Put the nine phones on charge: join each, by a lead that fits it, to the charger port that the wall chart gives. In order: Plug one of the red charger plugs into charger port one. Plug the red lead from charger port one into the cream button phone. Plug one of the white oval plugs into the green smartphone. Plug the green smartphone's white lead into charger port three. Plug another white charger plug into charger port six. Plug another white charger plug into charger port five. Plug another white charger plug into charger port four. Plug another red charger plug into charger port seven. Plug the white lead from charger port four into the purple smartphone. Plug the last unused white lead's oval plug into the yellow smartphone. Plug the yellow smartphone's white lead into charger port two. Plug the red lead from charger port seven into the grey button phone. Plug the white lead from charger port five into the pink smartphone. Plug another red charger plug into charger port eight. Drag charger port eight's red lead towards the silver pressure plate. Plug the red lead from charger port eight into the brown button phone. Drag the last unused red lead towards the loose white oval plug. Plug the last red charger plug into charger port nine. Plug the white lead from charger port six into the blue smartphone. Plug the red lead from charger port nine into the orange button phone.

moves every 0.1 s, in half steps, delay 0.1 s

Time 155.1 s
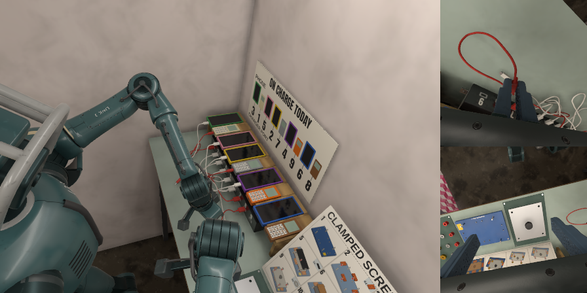C542 R510651305500600500466500594110e498609232 L516691377527594521437500578008e461610420

L586480448500528500500
L590494449499530499500e538522444
L590506455500528497500
L578518472501522499500
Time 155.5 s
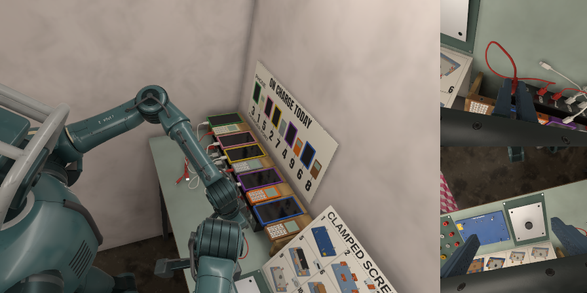C542 R510651305500600500466500594110e498609232 L532688367530594515454500589008e467613411

L561524488500516497500
L538518499500508497500
L517510503
hold
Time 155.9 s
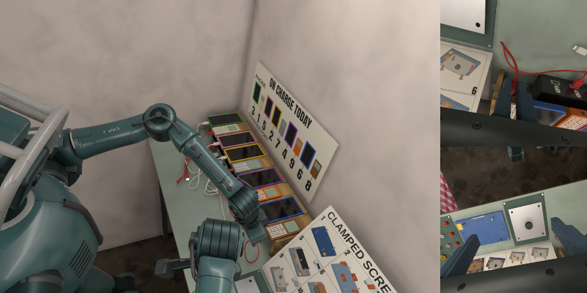C542 R510651305500600500466500594110e498609232 L546692363532594512465500594008e472621403

hold
hold
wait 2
L501500501
L503500503500502500500
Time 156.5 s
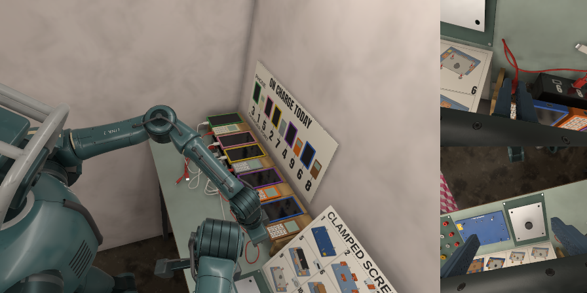C542 R510651305500600500466500594110e498609232 L547692363532594512465500594008e473621403

L503502506
L506502509501500501500
L507500507
L510500504
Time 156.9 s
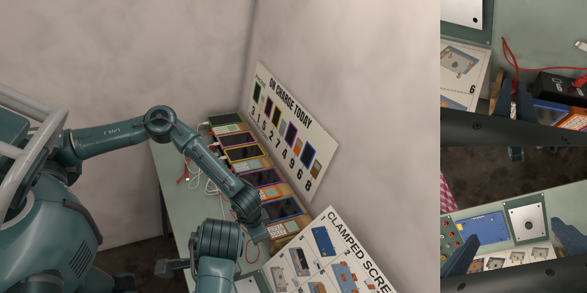C542 R510651305500600500466500594110e498609232 L548692364532594512465499594008e473622403

L510500504
L510500504
L511502506
L514502506
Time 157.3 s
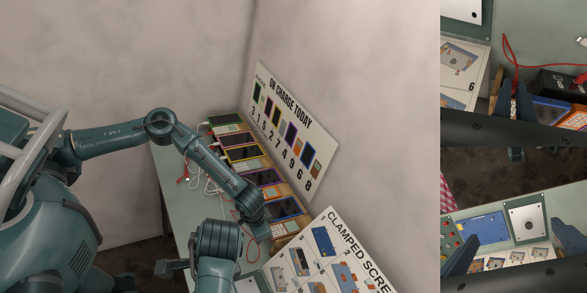C542 R509651305500600500466500594110e498609232 L549692365531594512466499594008e473623402

L515502507
L518502507
L518502507
L515502507
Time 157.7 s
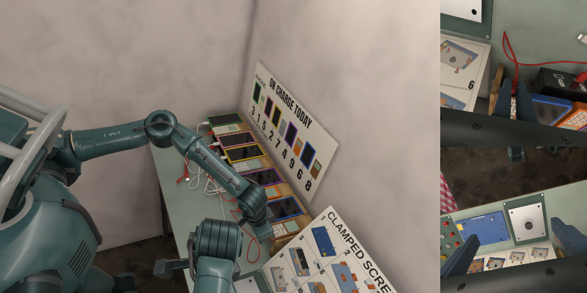C542 R509651305500600500466500594110e498609232 L551692365531594512465499594008e474624401

hold
hold
L507500504500500497500
L501500501500500500512
